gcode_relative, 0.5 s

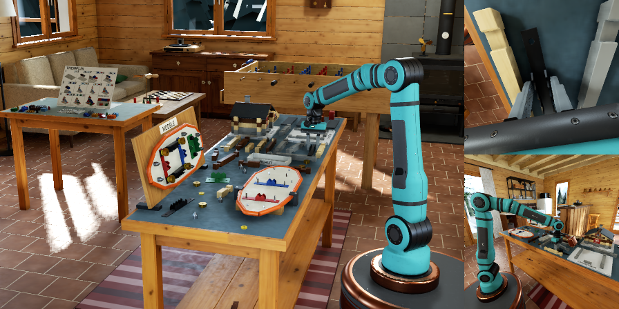R 297 -570 17, 0 0 -100, 93 -38 0, 30. Base. Camera 965 1904 735, -11 -95 -28, -99 12 0

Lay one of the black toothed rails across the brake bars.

G91 G1 X-0.1 Y0.3 Z-0.4 A0.0 B-0.1 C-0.6 S0.0
